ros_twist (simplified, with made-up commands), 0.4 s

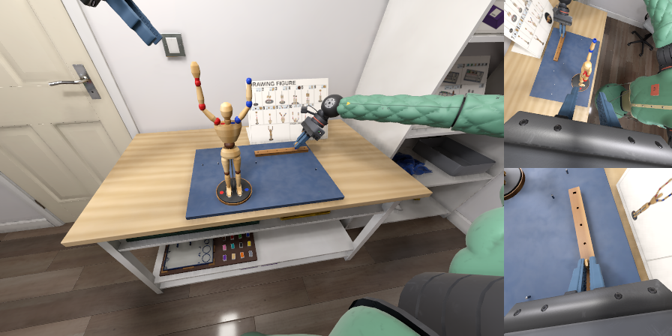R 727 -418 55, 9 57 -82, 99 -15 0, 8. L 583 36 466, -11 -56 -82, -99 13 5, 35. Camera 142 -27 488, 73 -22 -65, -29 -96 0

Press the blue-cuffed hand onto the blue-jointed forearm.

right_twist: {linear: {x: -0.002, y: 0.002, z: 0.068}, angular: {x: 0.00, y: 0.00, z: 0.00}}
right_gripper: {position: 0.000}
left_twist: {linear: {x: 0.000, y: 0.000, z: 0.000}, angular: {x: 0.00, y: 0.00, z: 0.00}}
left_gripper: {position: 0.035}
